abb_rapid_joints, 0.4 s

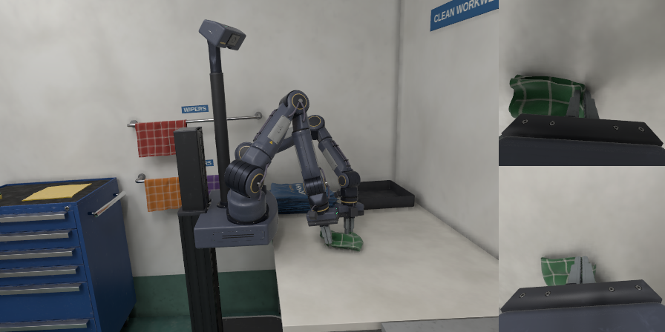R joints -49 61 -42 131 -60 -14 14, 363 -127 843, 22 -1 -98, -91 36 -20, 2. L joints -1 71 26 88 -59 47 -14, 473 -9 815, -3 -10 -99, 97 22 -5, 8. Torso joints 578. Base. Camera 120 -1312 1420, -3 97 -22, 100 2 -7
T_ROB_R: MoveAbsJ [-48.7,61.3,-42.0,130.7,-59.7,-14.2,14.5], vmax, fine, tool0;
T_ROB_R: g_MoveTo 1.7;
T_ROB_L: MoveAbsJ [-1.4,70.8,26.1,88.1,-59.0,46.5,-14.4], vmax, fine, tool0;
T_ROB_L: g_MoveTo 7.9;
Set_torso [578.2];
Set_base [0.0,0.0,0.0];

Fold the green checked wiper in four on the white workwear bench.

T_ROB_R: MoveAbsJ [-55.0,65.8,-46.3,133.2,-53.1,-19.4,12.6], vmax, fine, tool0;
T_ROB_R: g_MoveTo 0.0;
T_ROB_L: MoveAbsJ [-1.4,71.2,25.8,88.0,-59.2,46.3,-14.3], vmax, fine, tool0;
T_ROB_L: g_MoveTo 4.3;
Set_base [-0.2,0.0,0.0];
